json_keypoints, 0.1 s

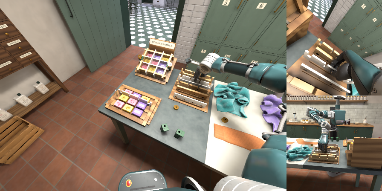R 638 -431 53, -1 0 -100, 84 -54 -1, 1, tips 15 38 124, 24 54 125, 6 54 125, -10 40 63, -20 36 58. Base. Camera 129 -13 555, 62 -6 -78, -10 -99 0
{"arm": {"points": [639.4, -430.5, 173.4, 628.9, -424.9, 53.5, 646.8, -436.5, 53.3], "thumb": [15.2, 37.7, 124.0], "index": [24.1, 54.0, 125.2], "middle": [6.1, 54.2, 124.9], "ring": [-9.6, 40.0, 63.2], "little": [-19.6, 36.3, 58.0]}, "base": [0.0, 0.0, 0.000]}

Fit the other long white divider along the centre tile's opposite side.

{"arm": {"points": [639.5, -430.0, 189.6, 629.5, -424.8, 69.7, 646.3, -435.6, 69.5], "thumb": [16.3, 49.9, 119.0], "index": [22.7, 48.1, 123.5], "middle": [6.2, 48.3, 122.2], "ring": [-9.8, 40.1, 63.0], "little": [-19.0, 36.2, 58.2]}}
